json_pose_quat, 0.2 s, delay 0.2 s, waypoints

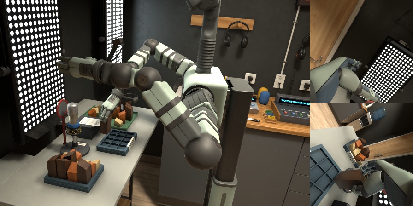R 478 -21 154, 35 -1 -94, 23 97 7, 33, tips 13 16 104, 20 62 106, 6 62 105, -8 36 47. L 472 311 514, 45 -89 -9, -89 -44 -3, 81, tips 13 10 103, 18 -89 104, 3 -89 105, -11 -90 102. Base. Camera 174 1060 710, 6 -92 -38, -99 -10 7
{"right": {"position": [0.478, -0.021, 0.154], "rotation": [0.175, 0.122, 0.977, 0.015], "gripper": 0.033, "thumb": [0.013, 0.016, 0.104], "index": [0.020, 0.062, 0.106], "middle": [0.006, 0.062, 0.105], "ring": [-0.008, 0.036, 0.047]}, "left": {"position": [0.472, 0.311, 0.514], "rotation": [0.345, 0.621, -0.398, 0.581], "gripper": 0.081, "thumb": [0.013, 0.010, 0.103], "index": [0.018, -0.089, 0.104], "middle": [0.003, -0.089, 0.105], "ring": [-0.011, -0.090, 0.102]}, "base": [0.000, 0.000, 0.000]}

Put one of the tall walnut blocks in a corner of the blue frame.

{"right": {"position": [0.475, 0.011, 0.120], "rotation": [0.162, 0.065, 0.985, -0.011], "gripper": 0.020, "thumb": [0.014, 0.032, 0.101], "index": [0.019, 0.053, 0.104], "middle": [0.005, 0.054, 0.103], "ring": [-0.008, 0.035, 0.048]}, "left": {"position": [0.472, 0.311, 0.515], "rotation": [0.344, 0.620, -0.399, 0.581]}, "base": [0.000, 0.000, 0.001]}
